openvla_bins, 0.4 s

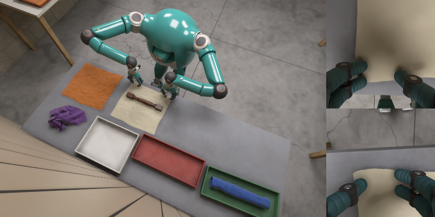R -208 -195 1291, -3 41 91, 91 38 -15, 34, tips 0 -26 145, 12 25 146, -12 25 146. L 38 -93 1252, -3 41 91, -91 -39 15, 34, tips 0 26 145, 12 -25 146, -12 -25 146. Base. Camera 1116, 2 -42 -91

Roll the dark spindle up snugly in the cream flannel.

128 130 131 128 128 128 69 128 128 128 128 128 128 128 128 128 128 129 130 128 128 128 69 128 128 129 128 128 128 128 128 128 128 128 128
